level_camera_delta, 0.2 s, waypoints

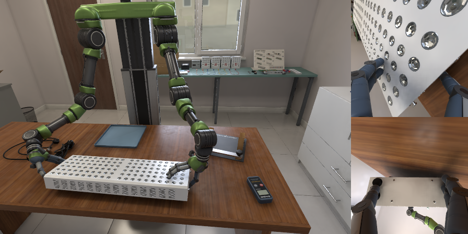R -613 650 727, 76 60 -25, 10 27 96, 126, tips 0 -73 146, 12 74 146, -12 75 147. L -2 641 634, -71 68 -17, 66 74 15, 110, tips 0 66 144, 12 -60 147, -12 -62 146. Base. Camera 704, -1 45 89, 100 3 0

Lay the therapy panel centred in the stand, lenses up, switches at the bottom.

R508493500495495501500t500497499i500501500m500498501 L497500501501500502485t500487502i500500500m500502501 B500500500
